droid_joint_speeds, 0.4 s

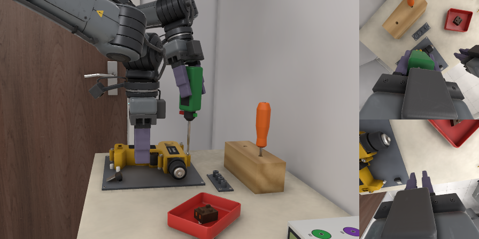R joints -32 27 -19 111 -31 -69 60, 173 -213 91, 0 0 -100, 0 -100 0, 18. L joints 16 12 -59 102 -60 -70 72, 307 -71 206, 21 -26 -94, -77 -64 1, 46. Torso joints 703. Base. Camera 126 -878 297, 18 96 -19, 98 -18 2

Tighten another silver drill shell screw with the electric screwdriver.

[0.00, 0.00, 0.00, 0.00, 0.00, 0.00, 0.00, 0.81, 0.02, 0.02, -0.04, -0.01, 0.06, 0.02, -0.03, 0.61, -0.001, 0.000, 0.000, 0.000]
